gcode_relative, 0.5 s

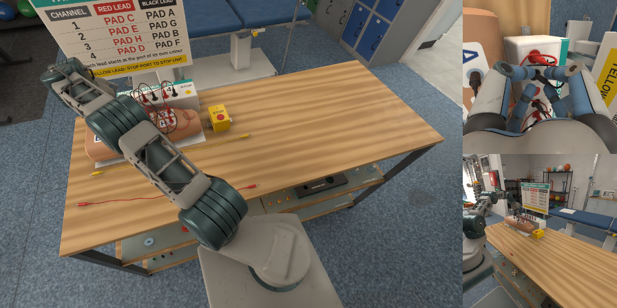R 750 391 951, 53 -1 -85, 59 -71 38, 28, tips 0 -24 157, 23 0 157, 0 23 157, -22 0 157. Base. Head -18 56. Camera 8 141 1525, 53 -17 -83, -31 -95 0

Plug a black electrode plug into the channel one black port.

G91 G1 X0.0 Y0.0 Z0.0 A0.0 B0.0 C0.0 S0.0
M100 (thumb) 0.0 11.1 -4.7
M100 (index) -15.7 0.0 -7.4
M100 (middle) 0.0 -16.0 -7.6
M100 (ring) 16.0 0.0 -8.0
